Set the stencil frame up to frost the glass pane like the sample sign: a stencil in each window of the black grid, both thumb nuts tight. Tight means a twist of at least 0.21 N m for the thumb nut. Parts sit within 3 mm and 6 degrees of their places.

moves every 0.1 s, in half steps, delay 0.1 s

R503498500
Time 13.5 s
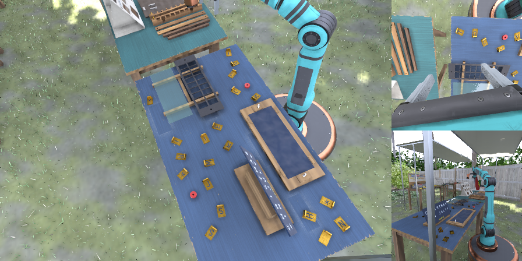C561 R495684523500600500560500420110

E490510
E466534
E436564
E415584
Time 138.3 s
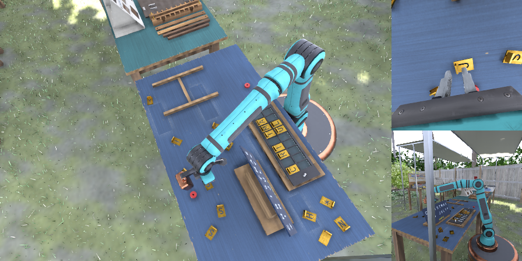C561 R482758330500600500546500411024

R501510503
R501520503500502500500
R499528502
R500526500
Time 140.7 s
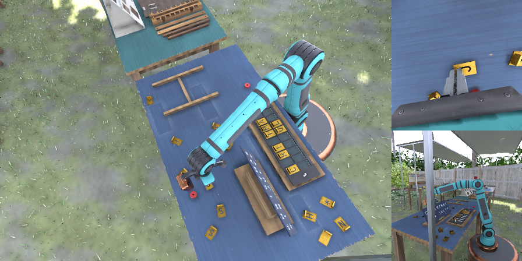C561 R482762330500600500545500411003

R502374501
R502348501
R504342502
R514342507500494500500
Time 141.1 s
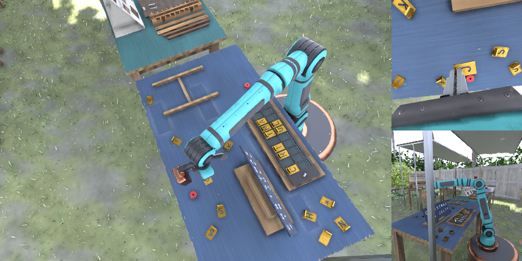C561 R482739330500600500545500411003

R533352519500486500500
R570384539500468500500
R604420555500452500500
R630458567501440498500
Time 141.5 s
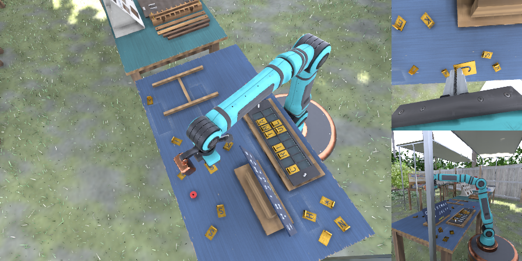C561 R490715334500600500556500417003

R640478573501436498500
R642492574501434499500
R643502574500434500500
R640522573499436498500
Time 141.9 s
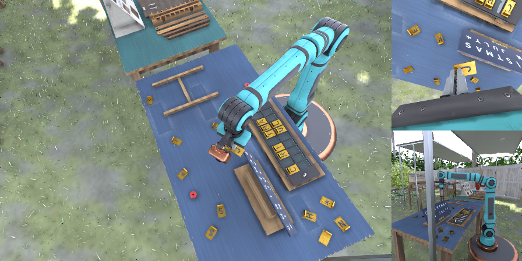C561 R515711347499600500585501447003

R633544570499438498500
R626568566499442498500
R620582563502444499500
R618590563500446498500
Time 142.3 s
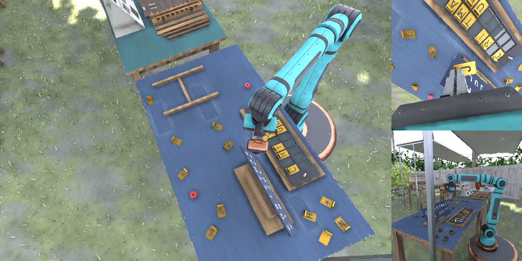C561 R540720360499600500599501483003

R617590562500446498500
R616592562500446498500
R611592558500448500500
R594592550500456498500
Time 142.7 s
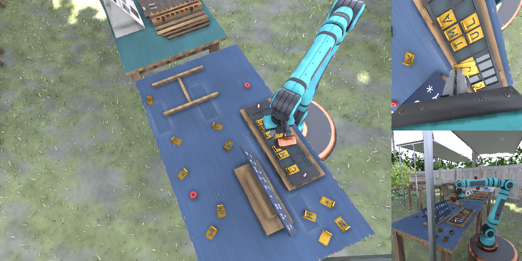C561 R561737371499600500598500518003

R574588537498468498500
R544576522499482498500
R522556510
R507530503500498500500
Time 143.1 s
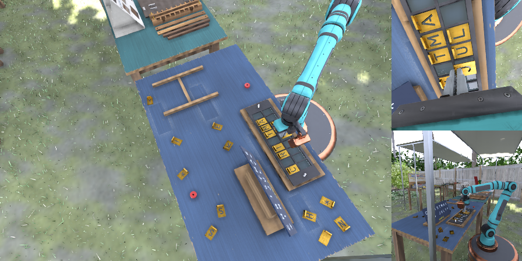C561 R573753377500600500593500537003

R502510501
hold
hold
hold
hold
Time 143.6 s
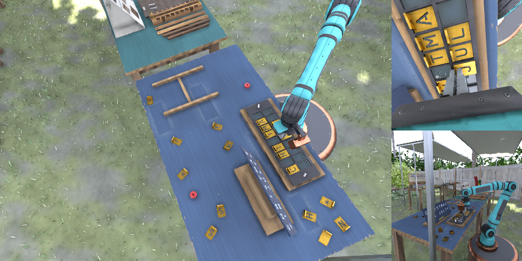C561 R573756377500600500593500537003

R500500500
R500504500
R502506501
R502508501
R502508501
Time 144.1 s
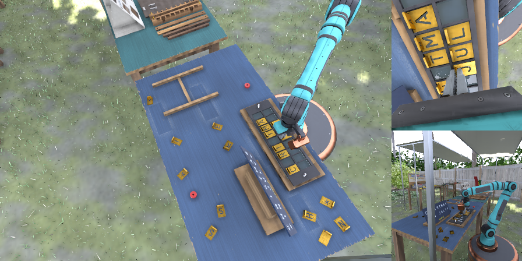C561 R573757377500600500593500537003

R500508500
R500506500
hold
hold
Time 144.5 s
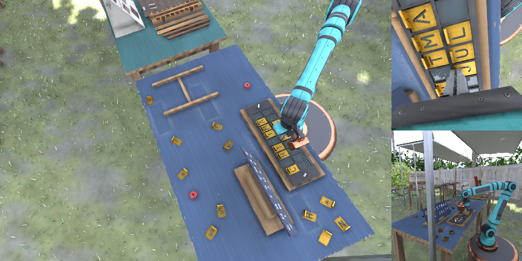C561 R573758377500600500593500537003

R502498501500500500521
hold
hold
hold
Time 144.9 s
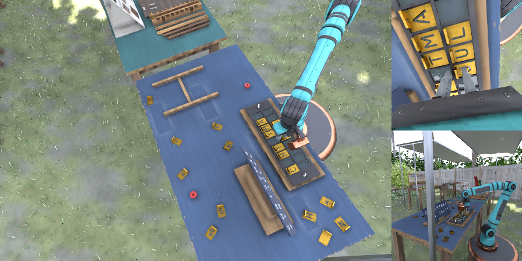C561 R573758377500600500593500537024

hold
R500488500
R499468497500502500500
R484438485500510500500
R465410465500524500500
R441398440500540500500
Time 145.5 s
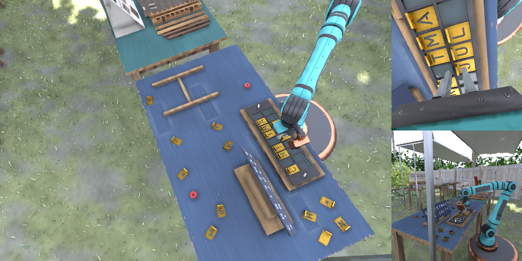C561 R572753376500600500594500535024

R425398421500552500500
R413404412500560500500
R409406408500562500500
R407408408500562500500
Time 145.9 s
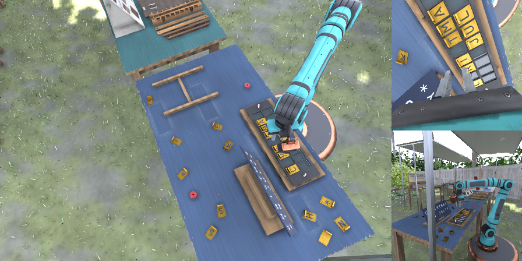C561 R560735363500600500600500506024

R408408408500562500500
R406414406500564502500
R402424402500568502500
R396446397501570502500
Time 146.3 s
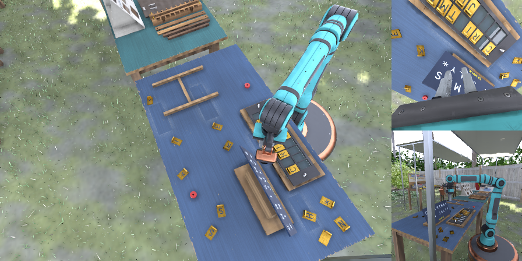C561 R543718346501600500594499467024

R393470392500574500500
R389490388500574500500
R388500387500576500500
R388508388501576501500
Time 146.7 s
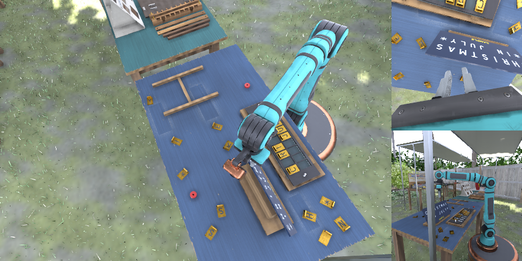C561 R523711327501600500570500428024

R390518391500576500500
R403548404499566502500
R423588425499550502500
R454624454499532502500
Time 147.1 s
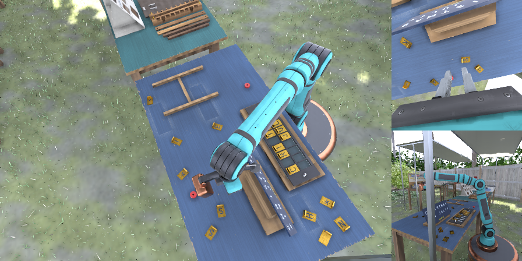C561 R503714307501600500530500405024

R480646479
R495650495
R502644502
R502618502
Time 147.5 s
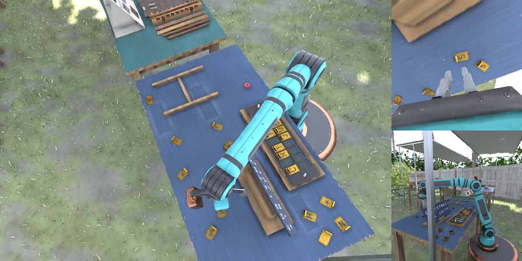C561 R497739300500600500516500401024

R502586502
R502548502
hold
hold
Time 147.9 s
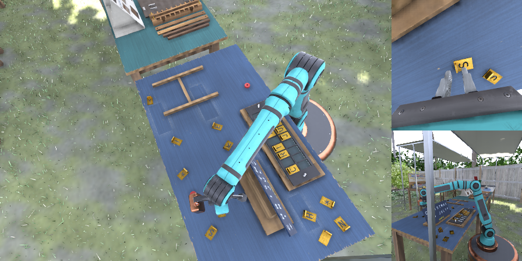C561 R497757300500600500516500401024

R500498502
hold
hold
hold
R502508502
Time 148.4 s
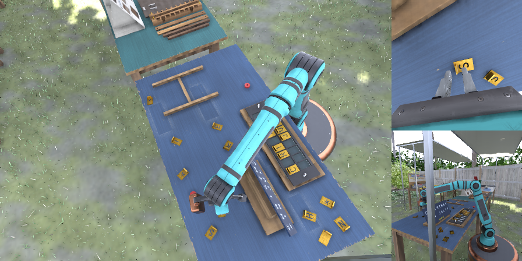C561 R497758300500600500516500401024

R500518502
R500528502
R499526504
R501518504
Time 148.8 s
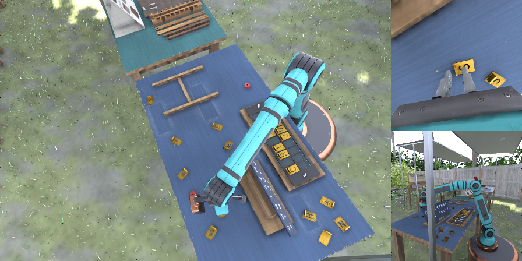C561 R497761300500600500516500401024

hold
hold
hold
R500498502500500500476
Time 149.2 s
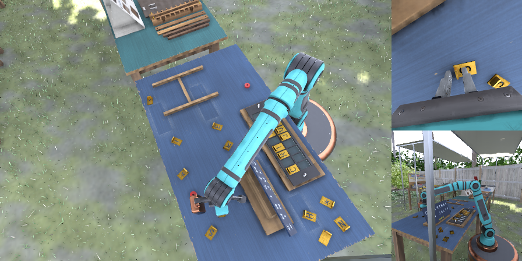C561 R497764301500600500516500401024

hold
hold
hold
R502494502
R502478502
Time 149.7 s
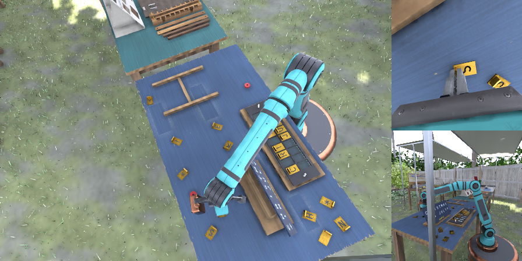C561 R497764301500600500516500401003

R502454502
R500414502
R500380502
R500352502
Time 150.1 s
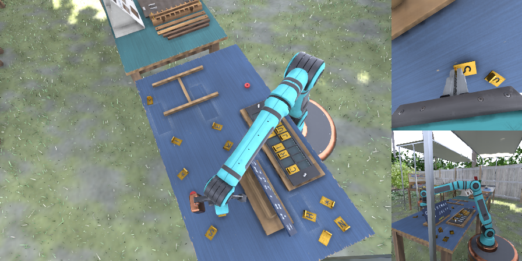C561 R497757301500600500516500401003

R503344505
R510344512500494500500
R522352524500486500500
R550378551500470500500
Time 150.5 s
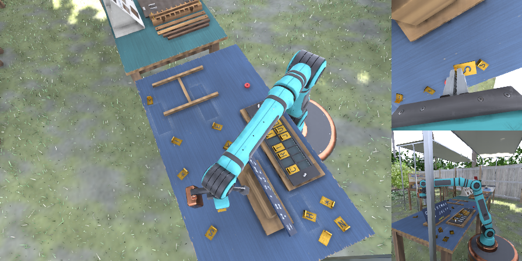C561 R498730301500600500517500401003

R576412580500456500500
R598448603500444500500
R606472612501440498500
R609488614501436498500
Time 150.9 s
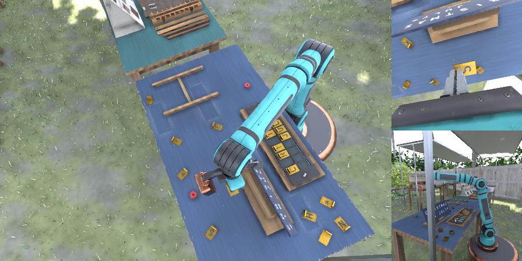C561 R510712313499600500541500409003

R608494613501436498500
R609500615500434500500
R606510613500430500500
R598536611500426500500
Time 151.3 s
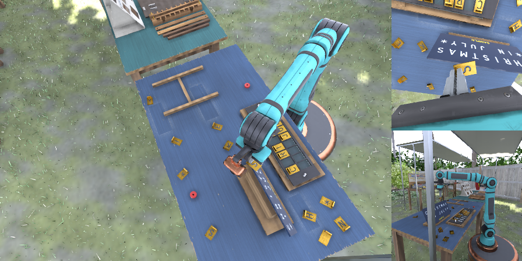C561 R530711334500600500574500433003

R587564605502422499500
R575590596502420499500
R567604588499418498500
R564612585500420498500
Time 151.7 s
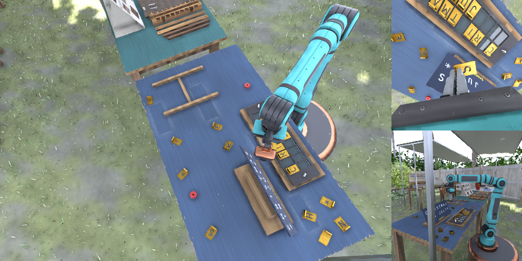C561 R546722353499600500597501476003

R561614582500422500500
R551608569500436500500
R537600552500452500500
R521580530500472498500
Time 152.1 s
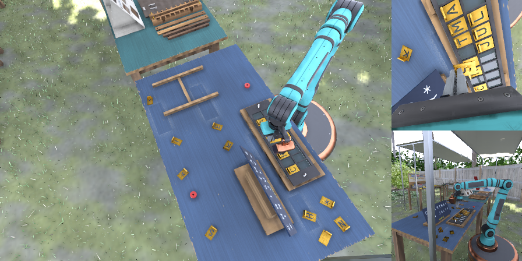C561 R557743368500600500597500525003

R512560515500486500500
R505532504
hold
hold
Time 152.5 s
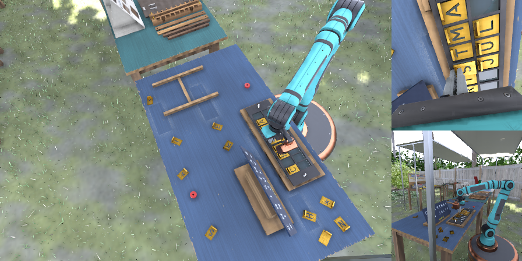C561 R560756372500600500593500537003

hold
hold
R502500501
R502502501
R502506501
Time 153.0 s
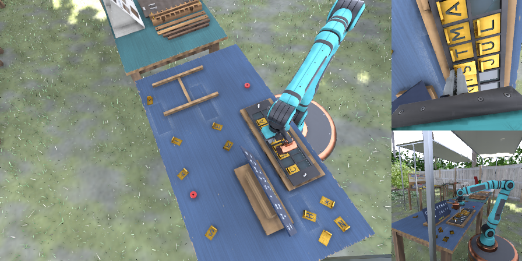C561 R560756372500600500593500537003

R501508503
R501510503
R502508501
R502504501
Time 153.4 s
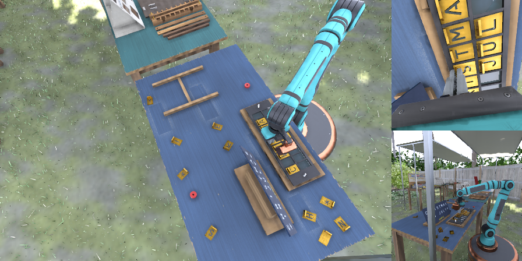C561 R560758372500600500593500537003

hold
hold
R502498501500500500521
hold
hold
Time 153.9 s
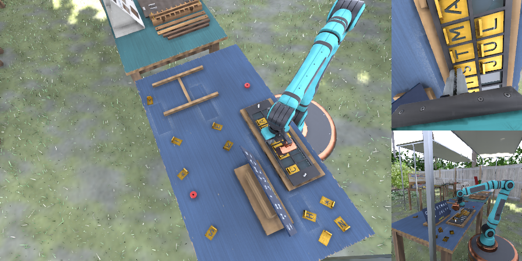C561 R560758372500600500593500537007

hold
R501496503
R502482501
R507464494500502500500
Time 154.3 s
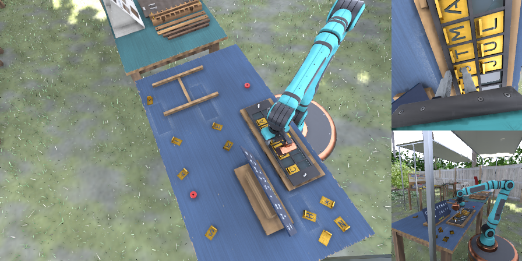C561 R560758372500600500593500537024

R527446465500512500500
R549438436500524500500
R572450405500534500500
R584466390500540500500
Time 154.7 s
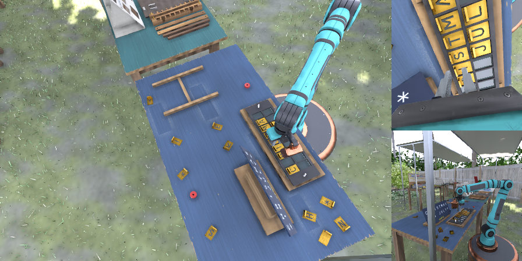C561 R565749364500600500596500528024

R591482381500544500500
R592486379498544500500
R595490378498544498500
R594496378498544498500
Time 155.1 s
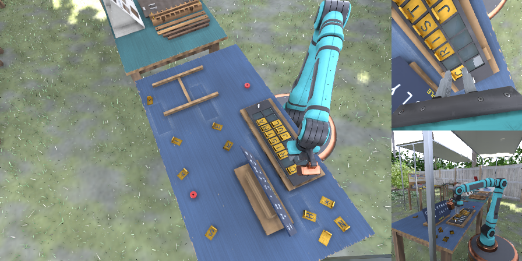C561 R581745342499600501600501501024

R593504378498544498500
R593510377498544498500
R593512379498544498500
R591518382500544498500
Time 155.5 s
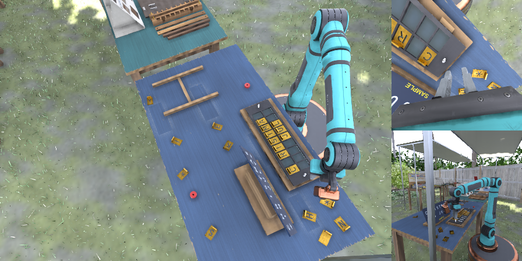C561 R598746320500600500596501473024

R580532395499538498500
R566548412499532498500
R541554446497520499500
R521550475
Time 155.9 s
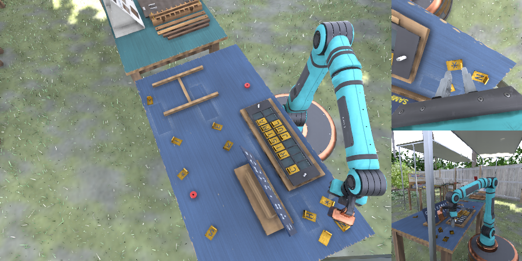C561 R612753301500600501588501452024

R505530497
hold
hold
hold
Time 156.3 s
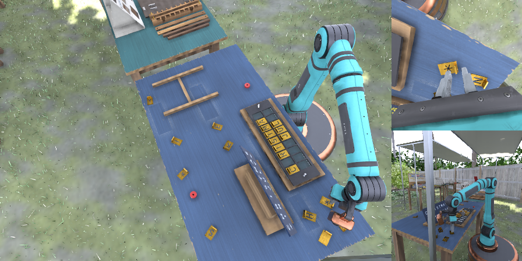C561 R613758299500600500587500450024

R499508503500504500500
R499520503500506500500
R499528505500506500500
R499528505500506500500
R499518506
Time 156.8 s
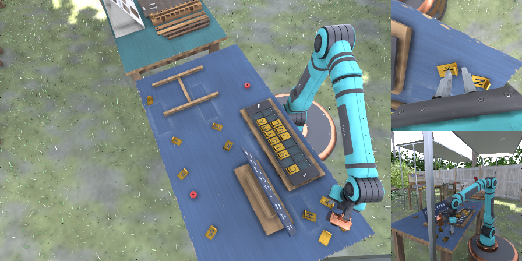C561 R613761299500600500585500448024

hold
hold
hold
hold
R501496502500500500476
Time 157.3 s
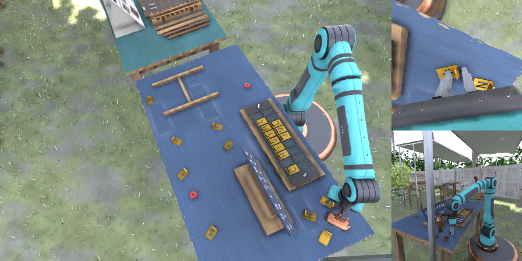C561 R613764300500600500584500446024

hold
hold
hold
R499496503
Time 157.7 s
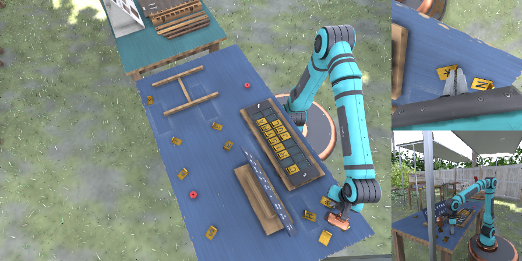C561 R613764300500600500584500446004

R499482503
R499460506498502501500
R496424512498514501500
R489402524500530500500
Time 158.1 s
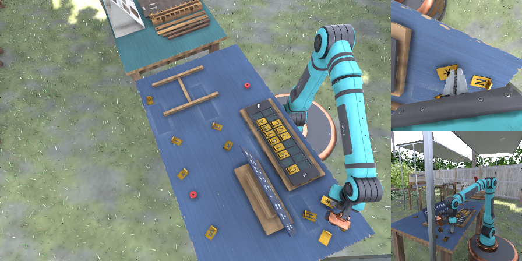C561 R613760300500600500584500445003

R476414543500562500500
R463446561500588500500
R458474572500606500500
R456486574500610500500
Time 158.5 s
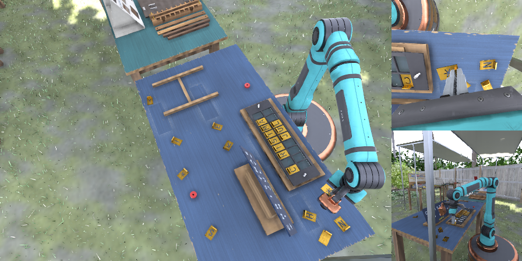C561 R608746308500600499554499416003

R457492574502612501500
R456494574502612501500
R457498575502610500500
R454502575502610500500
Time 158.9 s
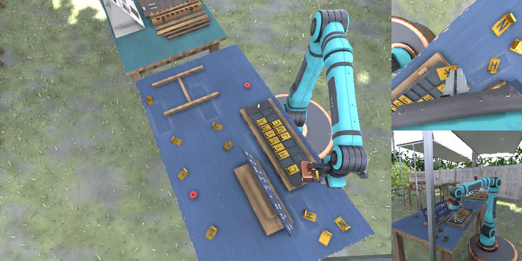C561 R600745321500600500485500401003

R454506575500610502500
R456510574501610502500
R460524570501602502500
R465536559500586500500
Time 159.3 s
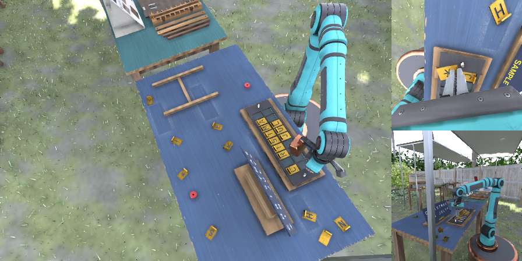C561 R592747334500600500425500434003

R479546539500556500500
R489542519502528501500
R499528506
hold
